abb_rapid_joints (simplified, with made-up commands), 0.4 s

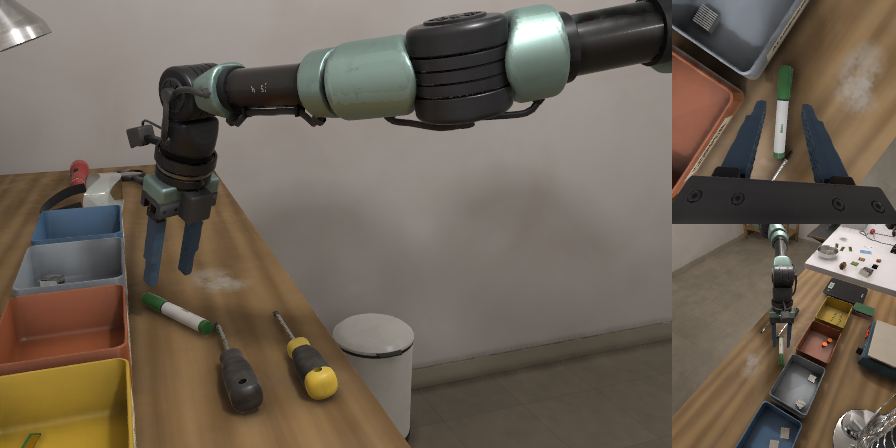R joints 4 80 89 53 97 64 4, 581 -357 966, 17 -30 -94, -87 -49 0, 40. Torso joints 661. Camera 619 420 1262, -31 -90 -30, -95 32 0
MoveAbsJ [3.8,79.7,89.3,52.9,97.1,64.2,3.9], v10, fine, tool0;
g_MoveTo 40.0;
Set_torso [661.4];

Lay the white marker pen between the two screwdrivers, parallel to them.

MoveAbsJ [4.1,79.2,89.6,52.4,97.8,62.7,3.7], v20, fine, tool0;
